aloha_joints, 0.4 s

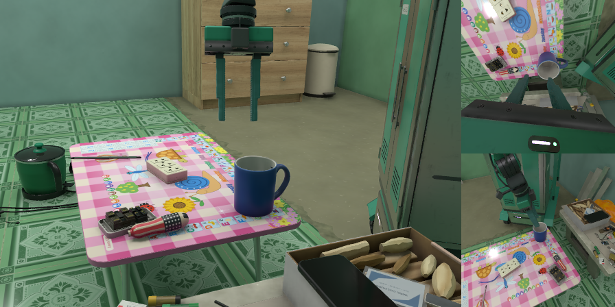R joints -45 68 -35 114 -48 -3 -76, 679 209 485, -9 28 -96, -96 -29 0, 51. Camera 522 986 700, 20 -92 -35, -97 -22 3
[-0.779, 1.192, -0.609, 1.985, -0.840, -0.053, -1.319, 0.39]

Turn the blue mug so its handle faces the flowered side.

[-0.780, 1.186, -0.610, 1.988, -0.841, -0.047, -1.320, 0.39]
